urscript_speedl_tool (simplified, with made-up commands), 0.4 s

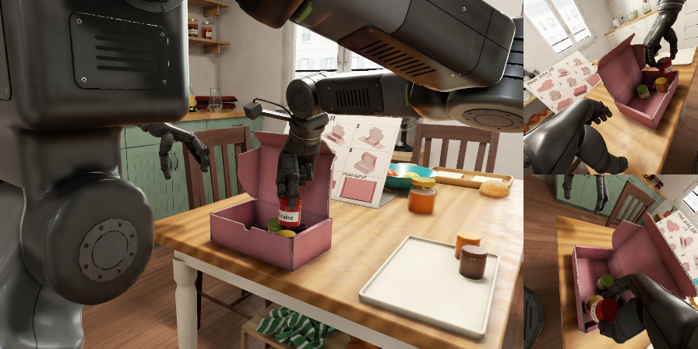R 58 218 731, 0 99 -15, -14 15 98, 38, tips 15 20 124, 24 71 125, 7 73 126, -10 43 56, -22 42 51. L -183 200 907, 20 97 -15, -93 14 -35, 76, tips 15 -1 124, 21 -92 125, 4 -92 125, -13 -93 122, -28 -94 107. Base. Camera 353, 0 22 97, 100 -1 0

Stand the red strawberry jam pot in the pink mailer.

right: speedl(in_tool([0.095, 0.139, 0.052, 0.00, -0.03, -0.22]), a=5)
right: rq_move(194)
right: set_thumb([0.000, 0.000, 0.000])
right: set_index([0.000, 0.000, 0.000])
right: set_middle([0.000, 0.000, 0.000])
right: set_ring([0.000, 0.000, 0.000])
right: set_little([0.000, 0.000, 0.000])
left: speedl(in_tool([-0.001, 0.000, 0.000, 0.00, 0.00, 0.00]), a=5)
left: rq_move(54)
left: set_thumb([0.000, 0.000, 0.000])
left: set_index([0.000, 0.000, 0.000])
left: set_middle([0.000, 0.000, 0.000])
left: set_ring([0.000, 0.000, 0.000])
left: set_little([0.000, 0.000, 0.000])
set_base([0.000, 0.000, 0.000])
